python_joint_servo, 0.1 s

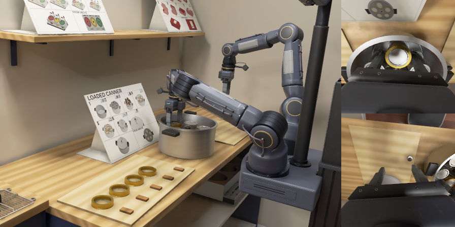R joints -15 14 -29 93 -14 72 -18, 431 -339 232, 0 0 -100, -17 99 0, 76. L joints -2 70 55 63 -67 87 -130, 557 -27 113, 0 0 -100, -9 -100 0, 75. Torso joints 538. Base. Camera -241 1505 613, 46 -85 -25, -87 -49 7
right.servo_j([-0.264, 0.236, -0.499, 1.616, -0.240, 1.250, -0.322])
right.gripper.move(0.076)
left.servo_j([-0.037, 1.223, 0.967, 1.104, -1.164, 1.526, -2.264])
left.gripper.move(0.075)
torso.move(0.538)
base.move(0.000, 0.000, 0.000)

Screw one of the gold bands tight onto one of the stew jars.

right.servo_j([-0.265, 0.235, -0.499, 1.617, -0.240, 1.250, -0.321])
left.servo_j([-0.038, 1.214, 0.970, 1.108, -1.160, 1.525, -2.245])
left.gripper.move(0.085)
